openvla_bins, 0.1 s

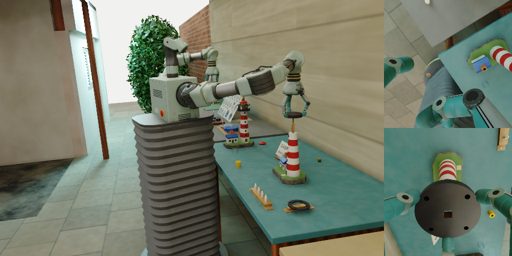R 471 -69 1469, 6 97 24, -89 -6 46, 78, tips 0 -47 146, 40 23 146, -41 24 147. L 149 -282 2224, 6 97 23, 99 -9 12, 76, tips 0 -26 104, 49 -28 147, -49 -28 146. Base. Camera 643, -7 -97 -23

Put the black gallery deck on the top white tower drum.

129 134 129 128 128 128 113 128 128 128 128 128 128 128 128 128 128 128 128 128 128 128 138 128 128 128 128 128 128 128 128 128 128 128 128
